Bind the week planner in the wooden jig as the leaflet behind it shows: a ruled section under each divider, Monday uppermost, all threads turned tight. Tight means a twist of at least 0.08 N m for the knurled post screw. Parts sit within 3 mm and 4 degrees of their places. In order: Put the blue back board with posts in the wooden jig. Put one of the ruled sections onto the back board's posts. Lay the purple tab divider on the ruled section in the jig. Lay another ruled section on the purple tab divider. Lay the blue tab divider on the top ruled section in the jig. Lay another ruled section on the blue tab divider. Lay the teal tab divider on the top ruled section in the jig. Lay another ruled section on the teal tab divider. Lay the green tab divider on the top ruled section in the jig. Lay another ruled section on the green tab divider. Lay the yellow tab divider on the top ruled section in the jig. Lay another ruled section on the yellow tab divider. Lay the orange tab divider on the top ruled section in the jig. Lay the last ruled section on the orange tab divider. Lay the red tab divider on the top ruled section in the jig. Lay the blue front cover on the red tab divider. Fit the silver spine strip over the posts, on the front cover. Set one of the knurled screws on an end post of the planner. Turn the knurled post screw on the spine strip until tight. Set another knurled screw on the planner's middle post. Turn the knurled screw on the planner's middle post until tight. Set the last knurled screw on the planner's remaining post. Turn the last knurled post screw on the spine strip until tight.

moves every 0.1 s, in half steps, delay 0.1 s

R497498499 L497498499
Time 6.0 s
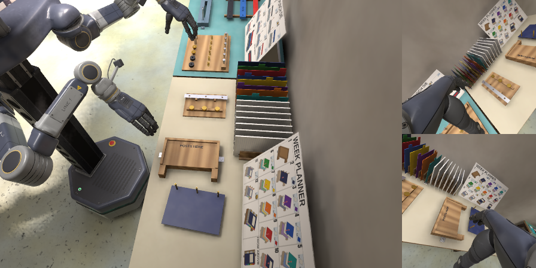C557 R437680382500600500592500460096t515488623i521606624m504606625r487607622l472604602e376647325 L470663479500600500409500540096t515512623i521394624m504394625r487393622l472396602e407661535

R497494499 L497494499
R497482499e500484500 L496482499e502484499
R496468499e500470500 L496466499e502468499
R496454499e501462502 L496454499e503458497
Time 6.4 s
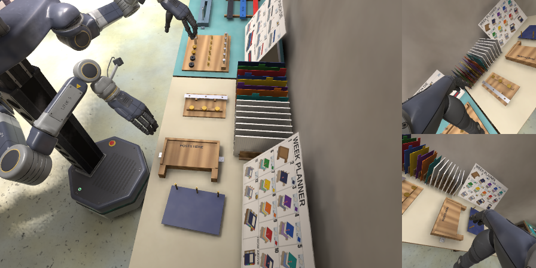C557 R438677381500600500592500460096t515488623i521606624m504606625r487607622l472604602e376646325 L470661479499600500409500540096t515512623i521394624m504394625r487393622l472396602e407660535

R496454499e503462501 L497454499e505458496
R497456499e501460502 L497454499e503458497
R497464499e500464500 L497462499e502462499
R497468499e500468500 L497466499e502468499
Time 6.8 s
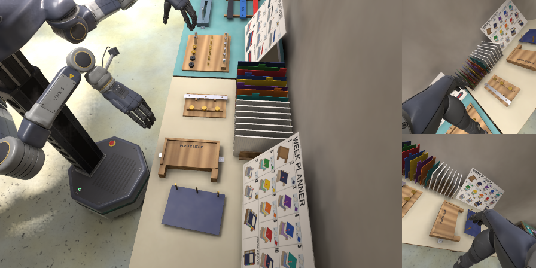C557 R437668381500600500592500460096t515488623i521606624m504606625r487607622l472604602e376637325 L470651480499600500409500540096t515512623i521394624m504394625r487393622l472396602e407650535

R497468499e500470500 L497468499e501468497
R497462499e500464500 L496462499e501464497
R496460499e500462500 L496460499e501460497
R496458499e500460500 L496456499e502458499
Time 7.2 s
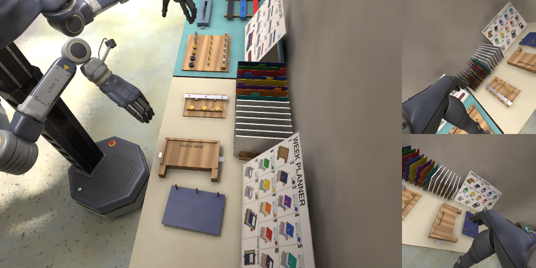C557 R438660381500600500592500460096t515488623i521606624m504606625r487607622l472604602e376630325 L470643480499600500409500540096t515512623i521394624m504394625r487393622l472396602e407643535

R497464499e500464500 L497462499e502464499
R497472499e500470500 L497472499e500472500
R497486499e499480498 L497486499e498484501
hold
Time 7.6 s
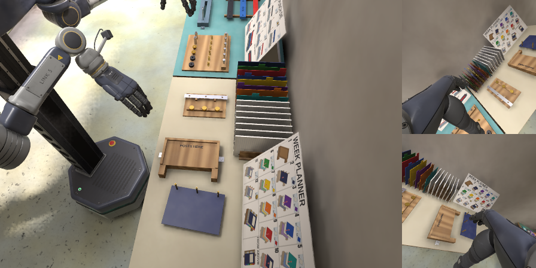C557 R437653382500600500592500460096t515488623i521606624m504606625r487607622l472604602e376622325 L470636480499600500409500540096t515512623i521394624m504394625r487393622l472396602e407635535

hold
hold
hold
hold
B504498503
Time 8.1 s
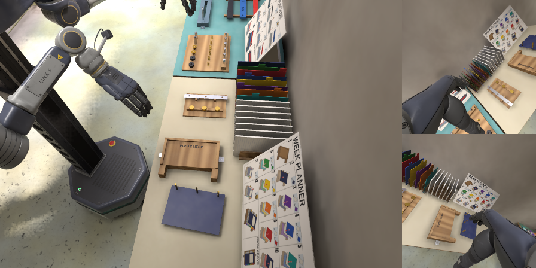C557 R438654381500600500592500460096t515488623i521606624m504606625r487607622l472604602e376621325 L470636480499600500409500540096t515512623i521394624m504394625r487393622l472396602e407635535

B513494509
B524489517
B534484524
B542480530
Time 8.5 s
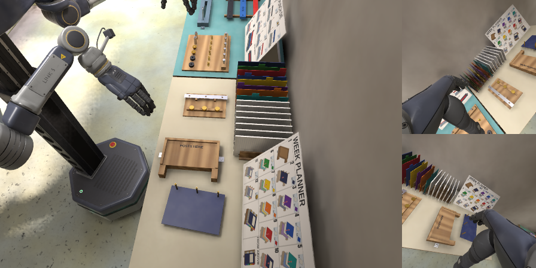C557 R442653381500600500593500462096t515488623i521606624m504606625r487607622l472604602e383621322 L472636480500600499407500538096t515512623i521394624m504394625r487393622l472396602e408634533

B548478534
B551477537
B552477537
L494498503 B550478536
